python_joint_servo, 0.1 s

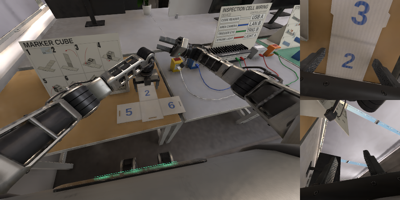R joints 58 32 -59 47 -10 68 130, 615 -145 966, 27 94 22, -60 -1 80, 61. L joints 60 -7 -63 55 -135 93 54, 506 -55 767, 6 0 -100, 2 -100 0, 110. Torso joints 350. Base. Head -9 55. Camera 111 -12 1212, 57 -9 -82, -16 -99 0
right.servo_j([1.020, 0.566, -1.027, 0.812, -0.175, 1.189, 2.262])
right.gripper.move(0.061)
left.servo_j([1.042, -0.128, -1.094, 0.963, -2.358, 1.620, 0.947])
left.gripper.move(0.110)
torso.move(0.350)
base.move(0.000, 0.000, 0.000)
head.move(-0.160, 0.960)

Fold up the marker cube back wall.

right.servo_j([1.020, 0.565, -1.027, 0.811, -0.175, 1.189, 2.261])
left.servo_j([1.062, -0.179, -1.077, 0.806, -2.314, 1.598, 0.870])
